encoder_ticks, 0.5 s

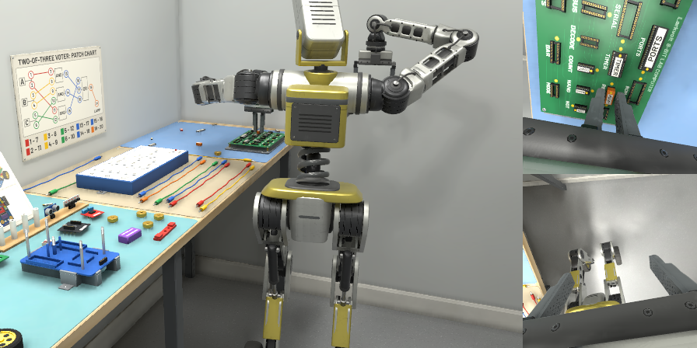R joints 133 49 -97 119 -53 99 -108, 309 -171 267, 0 -1 -100, 0 -100 1, 110. L joints 74 45 -71 85 -102 96 28, 507 261 43, 1 0 -100, 16 99 0, 16. Torso joints 327. Base. Camera -1616 -80 536, 94 14 -30, 16 -99 2
3563,2603,945,3407,1447,3173,816,110,2893,2563,1236,3018,888,3140,2368,16,327,0,0,2048

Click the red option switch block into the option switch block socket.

3563,2602,945,3408,1447,3172,818,110,2912,2604,1253,3046,912,3173,2377,29,327,0,0,2048
